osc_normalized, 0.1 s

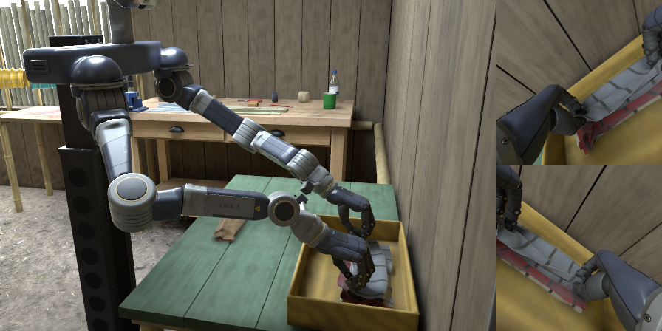R 692 -255 53, 24 10 -97, 97 8 24, 0, tips 14 40 124, 20 53 126, 4 54 124, -13 50 122, -29 52 110. L 698 -65 60, 24 -9 -97, -96 9 -25, 0, tips 15 -40 124, 22 -53 126, 5 -54 125, -13 -50 122, -29 -52 110. Base. Camera 681 -1103 580, -25 92 -30, 97 25 -2

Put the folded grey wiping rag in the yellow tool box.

[0.000, 0.000, 0.000, 0.006, 0.013, 0.000, 0.28, 0.000, -0.045, 0.002, -0.004, 0.046, -0.006, 0.000, 0.032, -0.003, 0.006, 0.020, -0.003, 0.001, 0.033, -0.003, 0.000, 0.000, 0.000, 0.000, 0.000, 0.000, 0.27, -0.001, 0.039, 0.004, 0.000, -0.027, -0.006, 0.005, -0.024, 0.000, 0.002, -0.011, -0.011, 0.000, 0.000, 0.000, 0.000, 0.000, 0.000]
